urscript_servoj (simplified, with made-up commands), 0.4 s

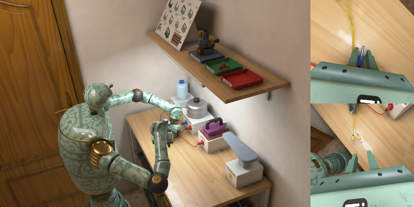R joints 80 48 -61 129 -126 100 -23, 411 -112 1086, 21 42 -88, 93 -37 5, 30. L joints 89 26 -110 60 -90 95 -150, 511 185 877, -36 -22 -91, -52 86 0, 23. Torso joints 345. Base. Camera 123 -1395 2166, 17 84 -52, 96 -25 -9
right: servoj([1.3898, 0.8380, -1.0598, 2.2471, -2.2027, 1.7410, -0.3938])
right: rq_move(186)
left: servoj([1.5554, 0.4522, -1.9169, 1.0406, -1.5624, 1.6505, -2.6248])
left: rq_move(201)
set_torso([0.345])
set_base([0.000, 0.000, 0.0000])

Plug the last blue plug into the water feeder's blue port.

right: servoj([1.3905, 0.8368, -1.0602, 2.2452, -2.2025, 1.7414, -0.3946])
left: servoj([1.5440, 0.3826, -1.9365, 0.8423, -1.5523, 1.7221, -2.7715])
